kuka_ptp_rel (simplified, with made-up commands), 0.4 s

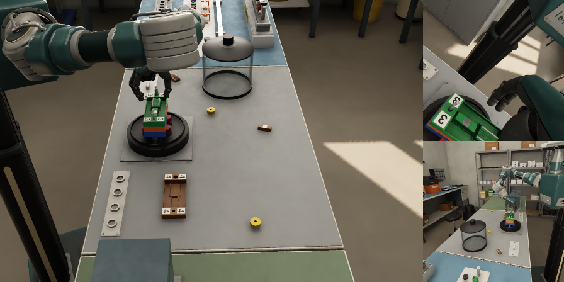R joints 113 45 -121 120 -45 76 74, 322 -106 161, 1 1 -100, -96 28 0, 52, tips 15 13 124, 24 80 126, 7 80 126, -9 40 66, -21 39 60. Torso joints 736. Base. Camera 106 -1089 832, 28 71 -65, 93 -37 0

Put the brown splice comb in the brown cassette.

PTP_REL {A1 -1.06, A2 -14.70, A3 5.75, A4 -7.11, A5 0.02, A6 12.00, A7 -14.95}
GRIP(36.0)
SET_thumb({thumb_x 0.1, thumb_y 1.6, thumb_z 0.1})
SET_index({index_x 0.0, index_y -3.1, index_z 0.1})
SET_middle({middle_x 0.0, middle_y -3.2, middle_z 0.1})
SET_ring({ring_x -1.0, ring_y -0.1, ring_z -0.2})
SET_little({little_x 0.5, little_y 0.1, little_z -0.5})
SET_torso({t1 1.3})
